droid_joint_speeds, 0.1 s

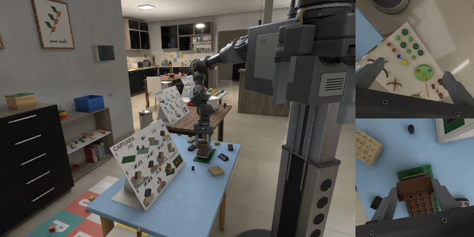R joints 54 69 -119 121 -21 -35 -114, 259 -369 97, 13 15 -98, 77 -63 1, 62. L joints -19 136 21 121 -60 33 146, 410 418 537, 0 0 -100, 0 100 0, 110. Torso joints 888. Base. Camera 690 667 619, -25 -92 -30, -96 27 -3

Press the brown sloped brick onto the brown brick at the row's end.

[-0.06, -0.02, -0.01, -0.03, 0.09, -0.02, -0.06, 0.52, 0.03, -0.01, -0.01, 0.03, -0.01, 0.00, 0.01, 0.00, 0.000, 0.000, 0.000, 0.00]
